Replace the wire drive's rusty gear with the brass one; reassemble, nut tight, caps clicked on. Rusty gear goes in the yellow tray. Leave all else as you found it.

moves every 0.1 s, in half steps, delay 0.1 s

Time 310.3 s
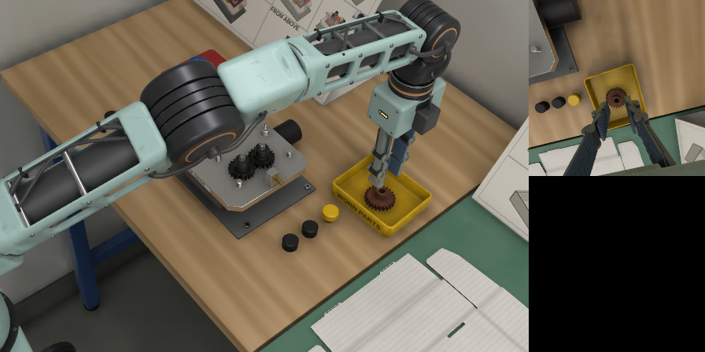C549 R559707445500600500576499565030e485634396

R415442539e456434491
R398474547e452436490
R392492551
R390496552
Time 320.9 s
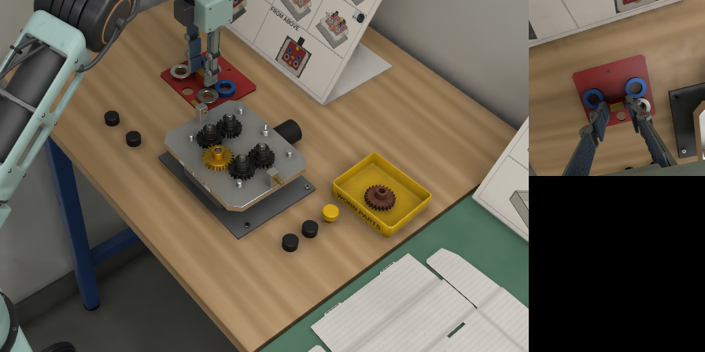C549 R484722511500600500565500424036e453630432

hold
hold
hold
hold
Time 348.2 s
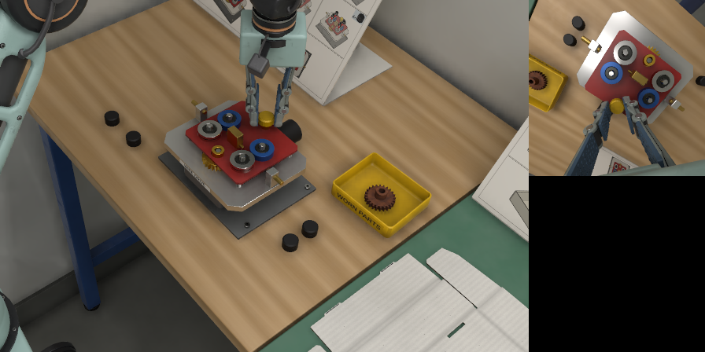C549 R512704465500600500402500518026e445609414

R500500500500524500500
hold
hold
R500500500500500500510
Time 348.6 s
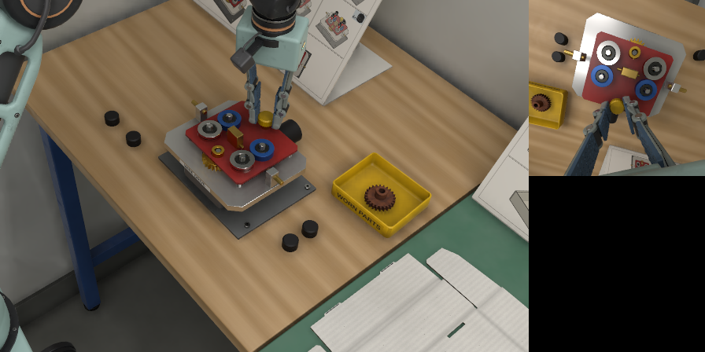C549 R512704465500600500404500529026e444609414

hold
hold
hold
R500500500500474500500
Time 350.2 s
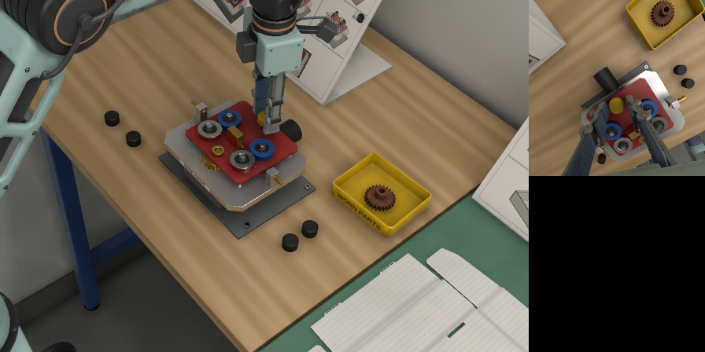C549 R512704465500600500554500416036e454608404

R500500500498384499500
R500500500500386500500
R501500498501386498500
R500500500501384498500
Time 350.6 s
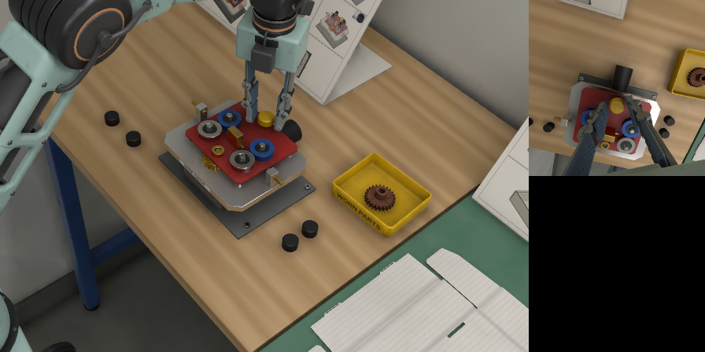C549 R512704465500600500599500487036e458609400

R499500502500384500500
R500500500500384500500
R501500498501384498500
R500500500501386498500
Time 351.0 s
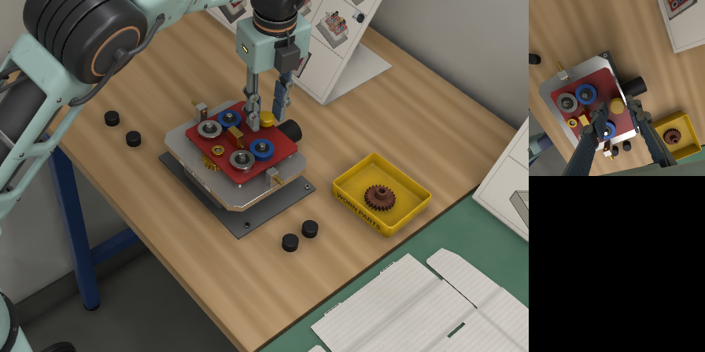C549 R512704465500600500573500568036e462610396

R500500500499384497500
R500500500499386497500
R498500499500386500500
R500500500500412500480
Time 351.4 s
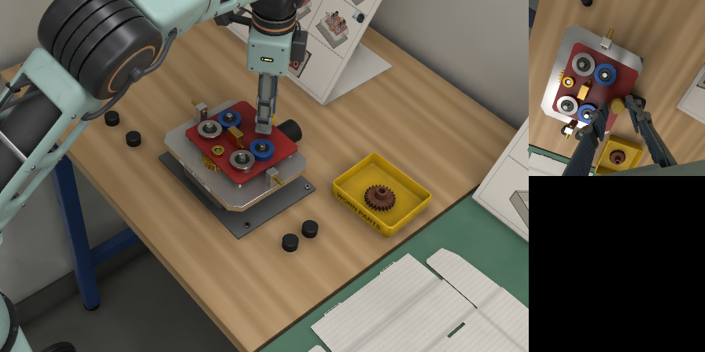C549 R512704465500600500494500600036e467613393

R502500501500458500500
R500500500
hold
hold
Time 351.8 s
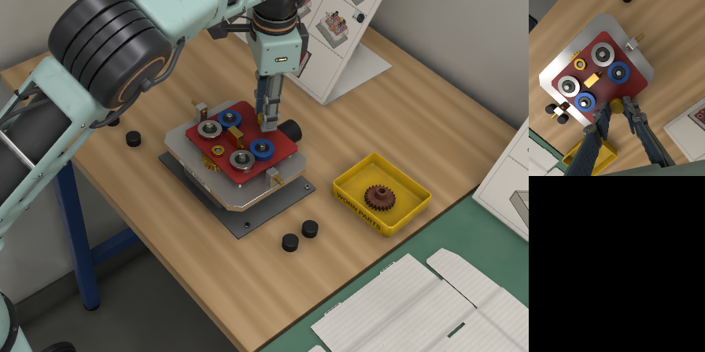C549 R512704465500600500476500597026e468613392

hold
R501500498500526500500
R501500498500572500500
R501502498500606500500
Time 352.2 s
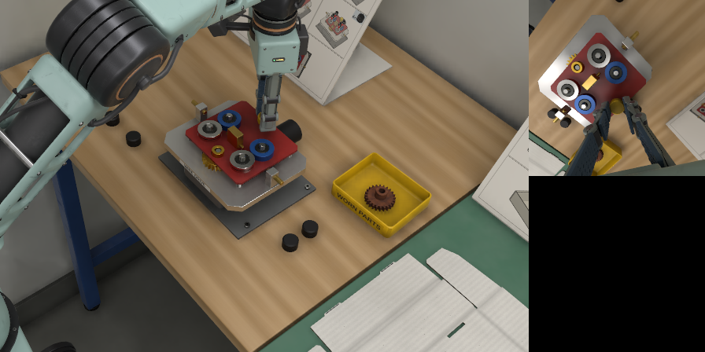C549 R512704465500600500500500600026e466612393

R501502498499616502500e484490512
R501502498501616503500
R501502498499618502500
R501502498499618502500
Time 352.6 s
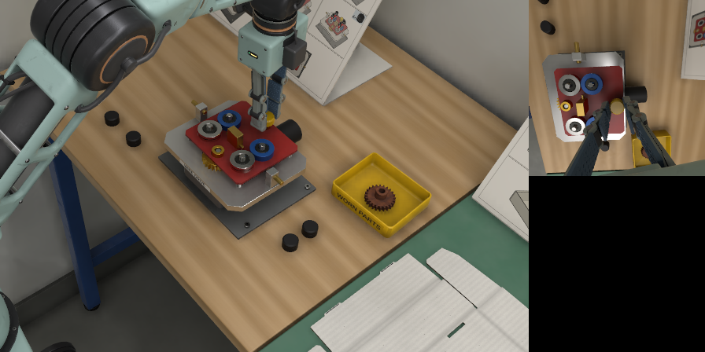C549 R512704465500600501576500565026e462610396

R499502497499618502500
R499502497499616502500
R499502497498616504500
R499502497498616504500
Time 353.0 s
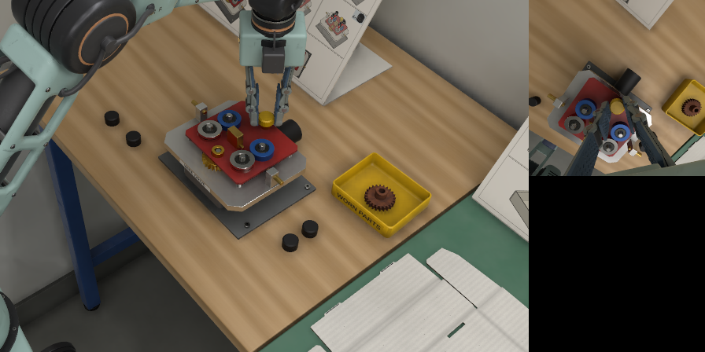C549 R512704465501600500599499483026e458609400

R499502497498618504500
R499502497501618503500
R499502497501616503500
R499502497501616503500
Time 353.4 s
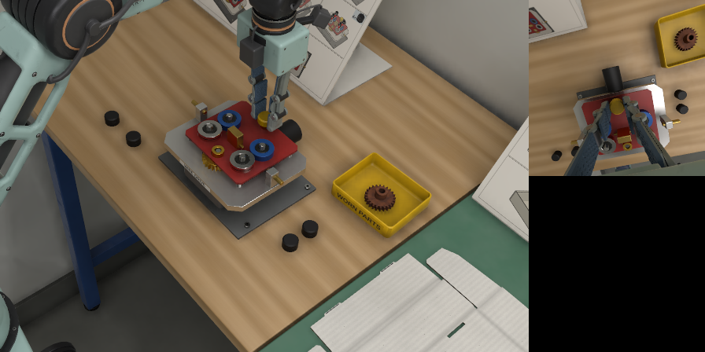C549 R512704465501600500550499413026e454608404

R499502497501618503500
R498502499501618503500
R498502499502616501500
R498502499502616501500
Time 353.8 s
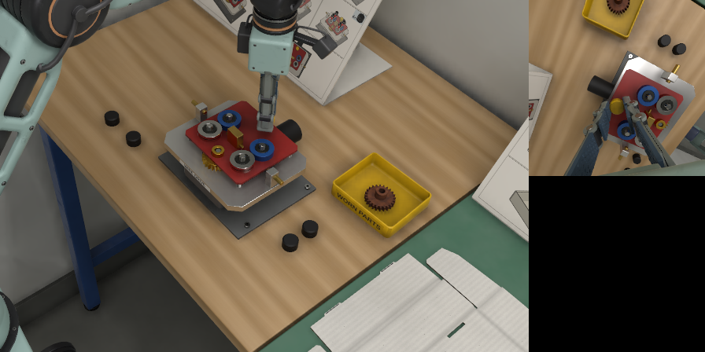C549 R512704465500600499465500406025e450608408

R498502499502616501500
R498502499502616501500e487500510
R498502499502614501500
R500502500500614500500
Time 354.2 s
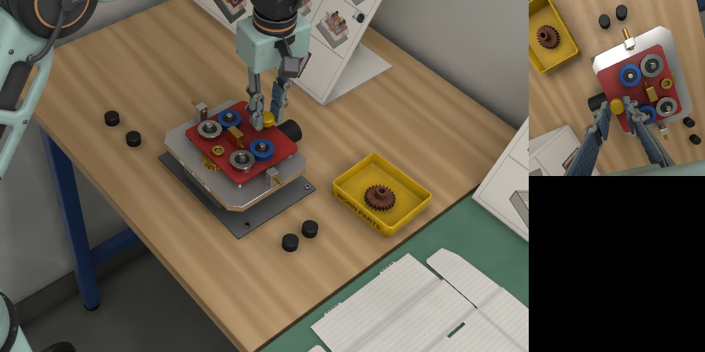C549 R512704465500600500405500467025e447608411

R500502500499616502500
R500502500499590502500
R500502500500542500500
hold
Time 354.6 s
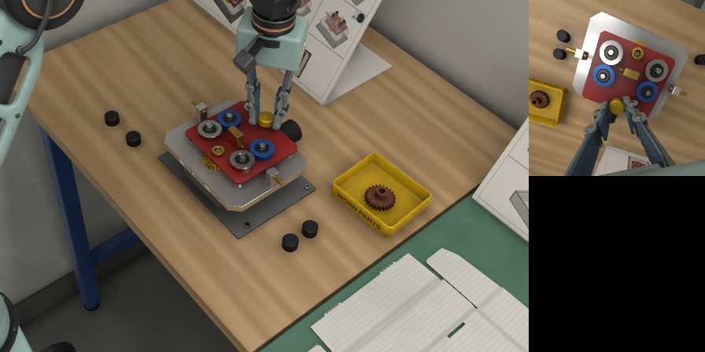C549 R512704465501600500404501528025e445609414

hold
R500502500500500500510
hold
hold
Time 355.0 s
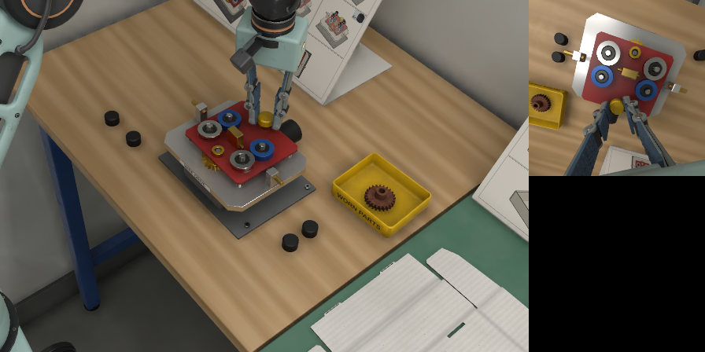C549 R512704465501600500404501529035e445609414

hold
R502498501500492500500
R502498501500452500500
R500500500500408500500
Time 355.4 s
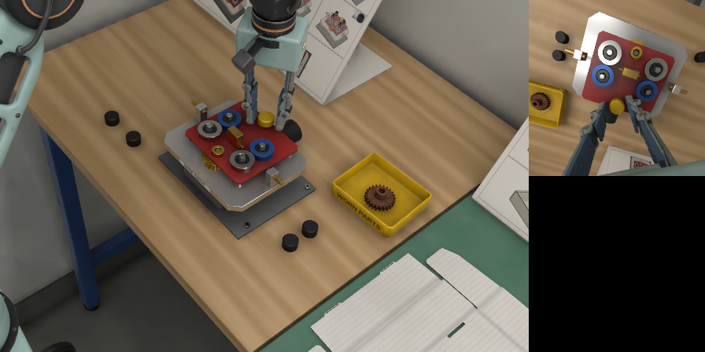C549 R512704465500600500401500514036e445609413

R500500500500388500500
R500500500500384500500
R500500500500386500500
R500500500501384498500
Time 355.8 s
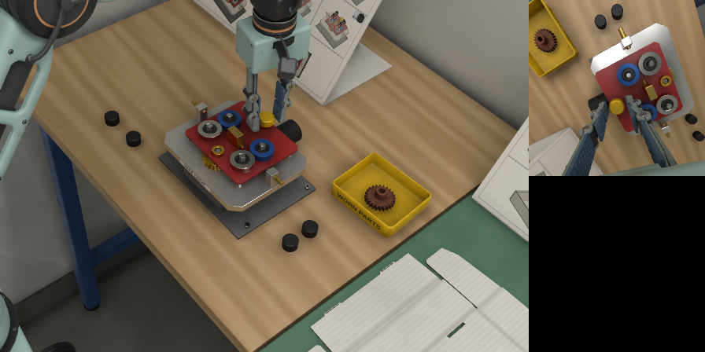C549 R512704465500600500425500434036e449608410

R500500500499384497500
R498500499498384499500
R499500502500386500500
R500500500500386500500
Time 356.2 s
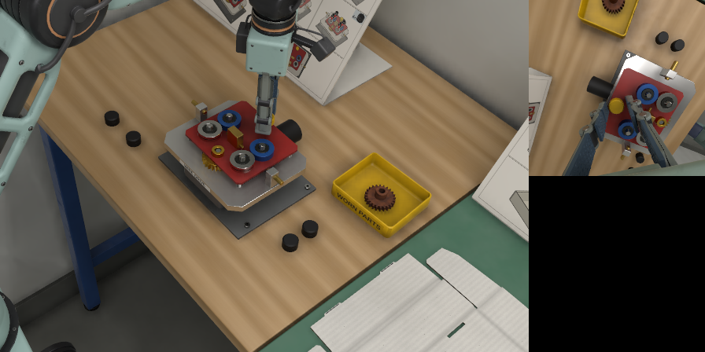C549 R512704465500600500503500400036e452608406

R500500500500384500500
R500502500500386500500
R500502500501386498500
R498500499501384498500
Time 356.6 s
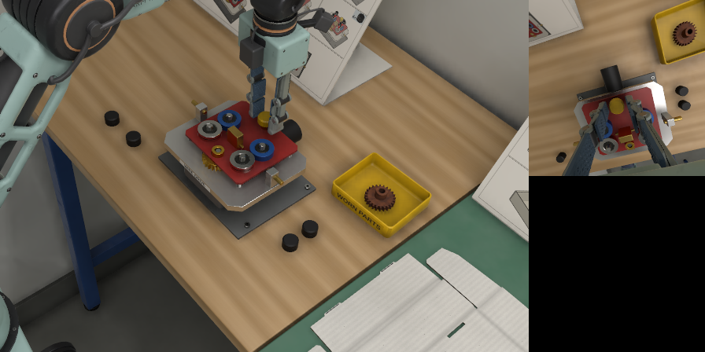C549 R512704465500600500578500438036e456609402

R500498500499386497500
R500500500499386497500
R500500500500384500500
R500500500500384500500
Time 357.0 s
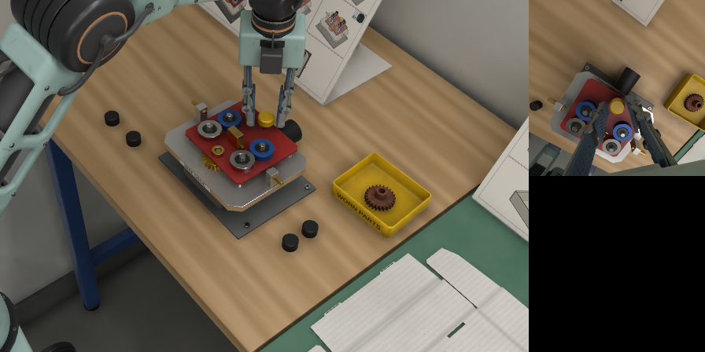C549 R512704465500600500598500520036e459609399

R502500501501384498500e525508478
R500500500499384497500
R498500499499386497500
R497502501500386500500
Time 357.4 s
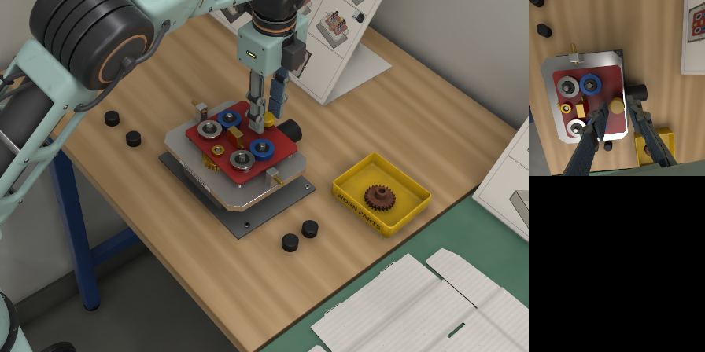C549 R512704465500600500547500588036e464611395

R500500500500386500500
R503500499501394498480
R500500500501434498500
R500500500500476500500
